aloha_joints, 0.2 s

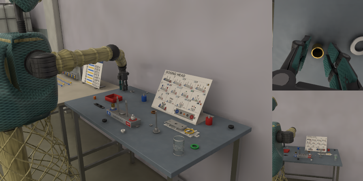R joints 92 -8 56 47 -64 -68 53, 903 194 25, 0 -1 -100, -7 -100 1, 40. Torso joints 731. Base. Camera -377 -1515 668, 61 73 -30, 76 -65 -4
[1.604, -0.138, 0.983, 0.814, -1.121, -1.183, 0.922, 0.36, 0.731, 0.000, 0.000, 0.000]

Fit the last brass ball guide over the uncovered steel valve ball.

[1.603, -0.138, 0.983, 0.813, -1.121, -1.183, 0.921, 0.18, 0.731, 0.000, 0.000, 0.000]
